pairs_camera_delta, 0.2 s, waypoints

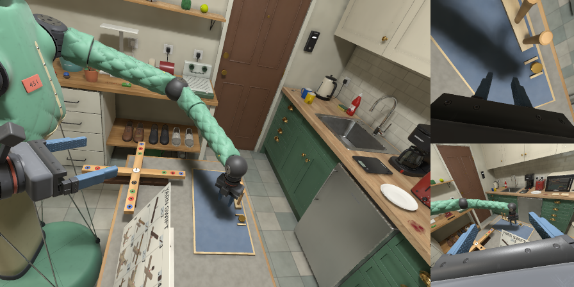R -241 26 477, 61 -17 78, 74 47 -47, 110. L 43 249 1046, -18 77 61, 81 47 -36, 41. Camera 872, 21 -80 -57

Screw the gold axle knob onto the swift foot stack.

R: position x=+0 y=+0 z=+0 rotation rx=+0.0 ry=+0.0 rz=-0.1 | L: position x=+40 y=+21 z=-2 rotation rx=+0.6 ry=-7.9 rz=-5.4
